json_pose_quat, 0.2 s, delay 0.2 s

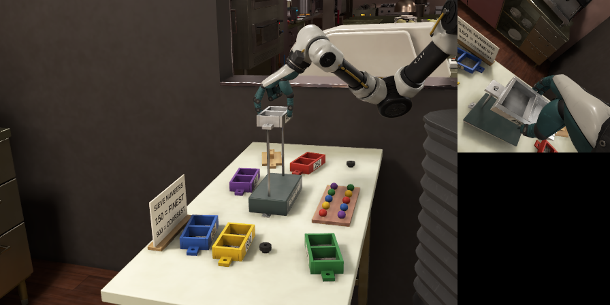R 441 -404 1031, -1 -1 -100, 89 -45 0, 66, tips 14 7 124, 23 88 125, 6 88 125, -10 43 56, -22 42 51. Base. Camera 763 993 1375, -12 -94 -31, -99 15 -5
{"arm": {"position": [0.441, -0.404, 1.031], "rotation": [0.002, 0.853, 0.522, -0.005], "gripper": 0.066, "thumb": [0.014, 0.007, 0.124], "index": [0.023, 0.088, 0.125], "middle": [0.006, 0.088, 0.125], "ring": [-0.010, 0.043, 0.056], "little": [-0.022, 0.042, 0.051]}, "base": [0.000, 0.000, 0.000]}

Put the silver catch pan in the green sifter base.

{"arm": {"position": [0.441, -0.404, 1.028], "rotation": [0.005, 0.856, 0.516, -0.017], "gripper": 0.051, "thumb": [0.017, 0.043, 0.117], "index": [0.023, 0.068, 0.124], "middle": [0.005, 0.070, 0.122]}}
